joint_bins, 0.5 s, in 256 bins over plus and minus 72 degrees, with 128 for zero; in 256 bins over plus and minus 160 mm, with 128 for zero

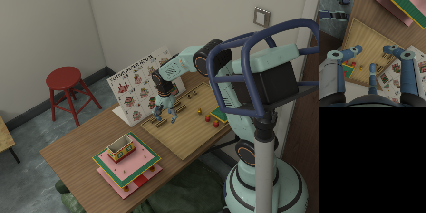R joints 26 20 109 4 45 2, 408 -202 216, 1 0 -100, 86 -51 1, 56, tips 0 -36 146, 31 18 147, -31 18 147. Torso joints 298. Base. Camera -25 841 1376, 29 -66 -69, -94 -32 -10

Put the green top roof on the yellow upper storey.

154 132 132 132 122 99 100 128 128 128 128 128 128 128 128 128 128 128 128 128
